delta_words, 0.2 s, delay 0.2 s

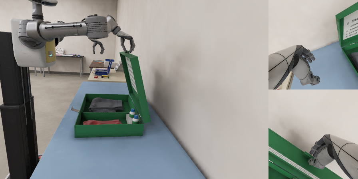R -42 38 1203, 20 98 4, 96 -20 18, 14, tips 16 36 134, 25 66 135, 6 66 135, -11 66 132. L -356 94 1633, 1 100 0, -86 0 -51, 59, tips 12 -13 134, 25 -88 135, 7 -89 135, -11 -89 131. Base. Camera 557, 2 26 96, 100 -8 0

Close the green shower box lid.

R right 26 away 5 tipaway 0 close 1t500500499i500499501m500500500r500500500 L right 1 close 1t500500500i500501500m500500500r500500500 B476500499
